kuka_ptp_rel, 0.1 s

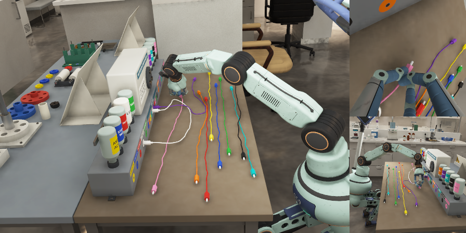R joints 57 45 52 -21 57 126, 330 -672 35, -21 -54 -81, -96 -6 28, 5, tips 0 -7 145, -10 -5 127, -6 12 149. Torso joints 12. Base. Camera 725 904 767, -20 -86 -47, -96 27 -9

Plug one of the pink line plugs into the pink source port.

PTP_REL {A1 0.46, A2 -1.07, A3 0.52, A4 0.37, A5 0.36, A6 -0.76}
GRIP(0.0)
